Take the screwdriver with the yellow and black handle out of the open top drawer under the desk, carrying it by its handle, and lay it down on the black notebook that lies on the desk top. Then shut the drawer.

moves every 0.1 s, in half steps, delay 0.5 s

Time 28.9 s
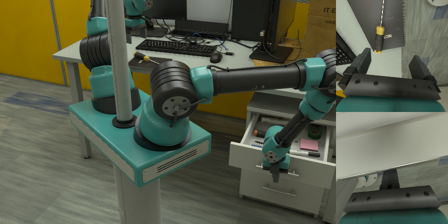C530 R604747541514599504590488459000 L455651696500600500435500424094

R546502593508498492500
R543502590508500492500
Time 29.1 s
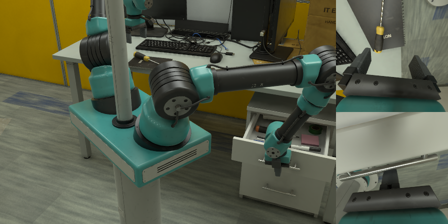C530 R609747552518598507590487459000 L455651696500600500435500424094

R543500590508500490500
R539500583508500492500
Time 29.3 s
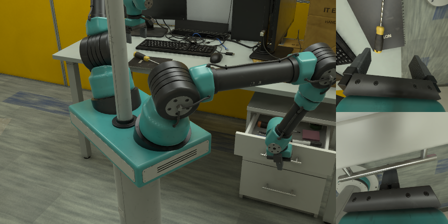C530 R613747562521597509589484458000 L455651696500600500435500424094

R537500575509500494500
R532500566507500494500
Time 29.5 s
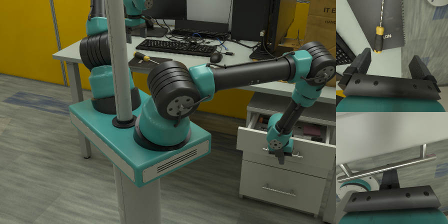C530 R618748572524596512589483458000 L455652696500600500435500424094

R526500557505500495500
R521500548503500495500
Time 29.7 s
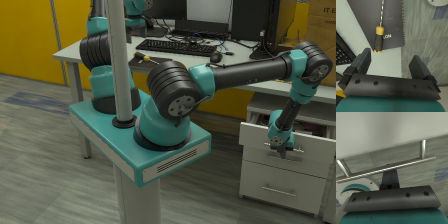C530 R623748582527595515589481458000 L455652696500600500435500424094

R518500537503498495500
R514500527503498497500
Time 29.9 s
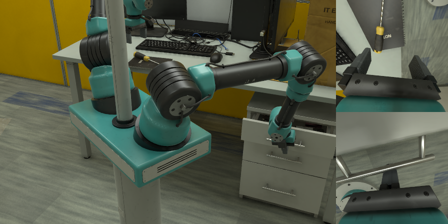C530 R627748591530594518588480457000 L455652696500600500435500424094

R507500517
R503500510
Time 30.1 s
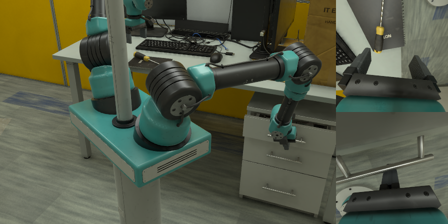C530 R630748598532593520588479457000 L455652696500600500435500424094

hold
hold
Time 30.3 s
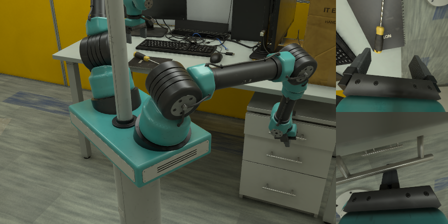C530 R633748603533592521587478457000 L455652696500600500435500424094

hold
R498500492499500498540
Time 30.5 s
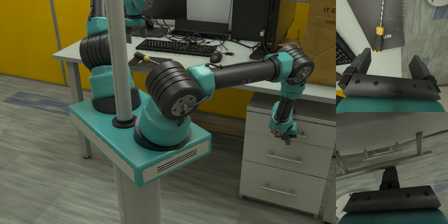C530 R634748606534591522587478457000 L455652696500600500435500424094

R493500483499500498540
R486500471500500500540
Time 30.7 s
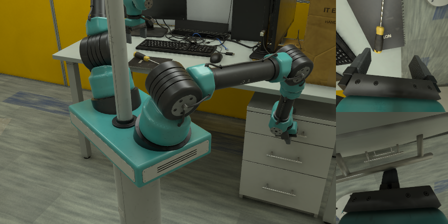C530 R634748607534591522587478457000 L455652696500600500435500424094

R480496458501500502540
R477488446500500500540
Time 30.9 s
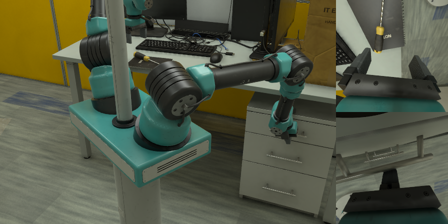C530 R634748607534591522587478457000 L455652696500600500435500424094

R473478437500500500540
R471472439501500502540
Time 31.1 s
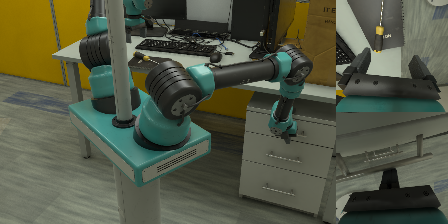C530 R634748605535591522587477457006 L455652696500600500435500424094

R475468445500500500540
R479472454500500500538
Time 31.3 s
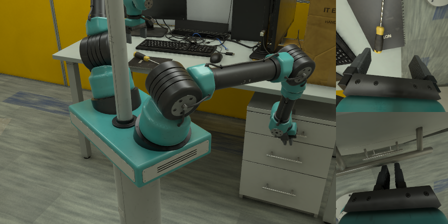C530 R632748602535591522587477457024 L455652696500600500435500424094

R484480465
R489486476
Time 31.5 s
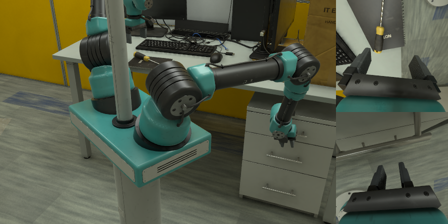C530 R629746595535591522587477457042 L455652696500600500435500424094

R494492485
R497496495
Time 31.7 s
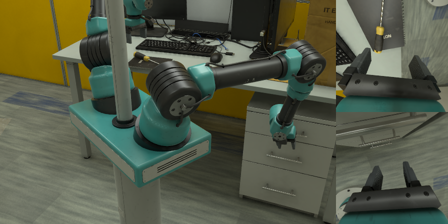C530 R626743589535591523587478457060 L455652696500600500435500424094

hold
hold
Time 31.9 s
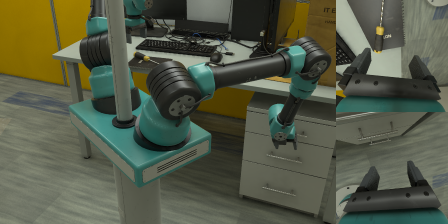C530 R624740584535591523587478457078 L455652696500600500435500424094

hold
hold
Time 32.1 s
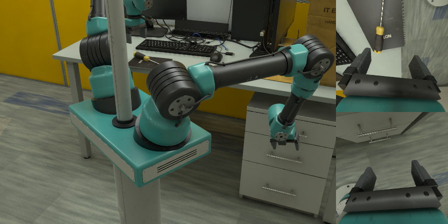C530 R623738582535591523587478457094 L455652696500600500435500424094

hold
hold
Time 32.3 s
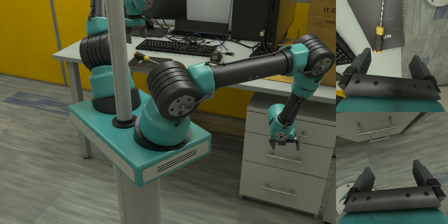C530 R623738581535591523587478457094 L455652696500600500435500424094

hold
hold
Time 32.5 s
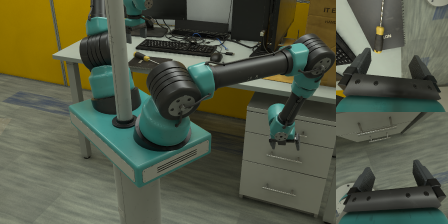C530 R623738581534591523587478457094 L455652696500600500435500424094

hold
hold
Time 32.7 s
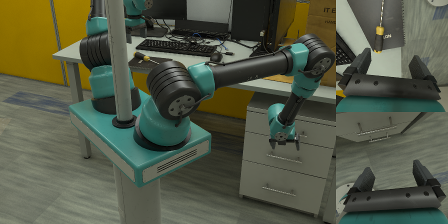C530 R623738581534591523587478457094 L455652696500600500435500424094

hold
hold
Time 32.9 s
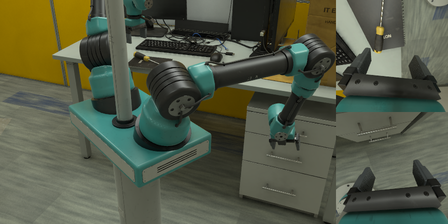C530 R623738581534591523587478457094 L455652696500600500435500424094

hold
hold
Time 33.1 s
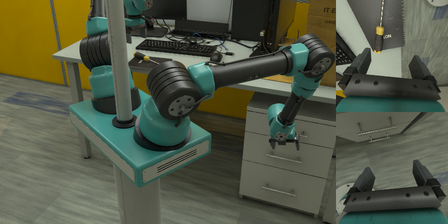C530 R623738581534591523587478457094 L455652696500600500435500424094

done
